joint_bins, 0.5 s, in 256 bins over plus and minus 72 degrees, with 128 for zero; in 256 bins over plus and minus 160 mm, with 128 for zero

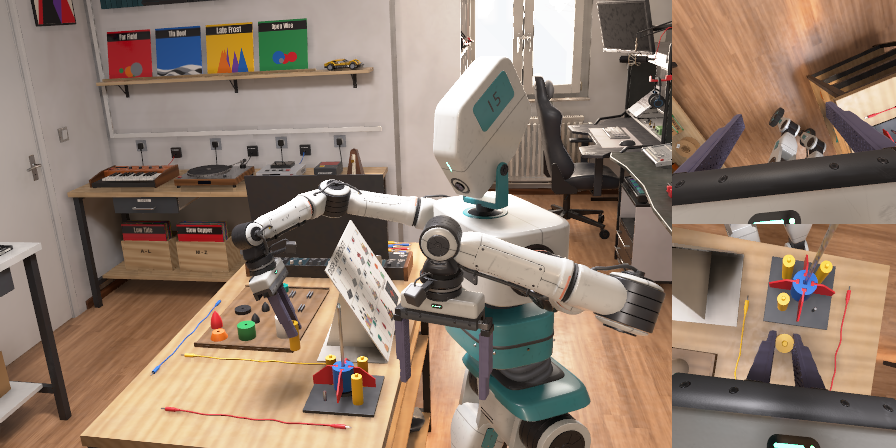R joints 105 22 -109 60 -53 95 -116, 513 -143 160, -31 16 -94, 49 87 -1, 24. L joints 149 71 -123 105 -67 109 -103, 365 393 282, 0 0 -100, 70 -71 0, 128. Torso joints 381. Base. Camera 780 1282 890, -25 -92 -31, -96 29 -7

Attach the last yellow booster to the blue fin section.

120 110 132 132 123 121 126 1 128 128 128 128 128 128 128 255 128 128 128 128
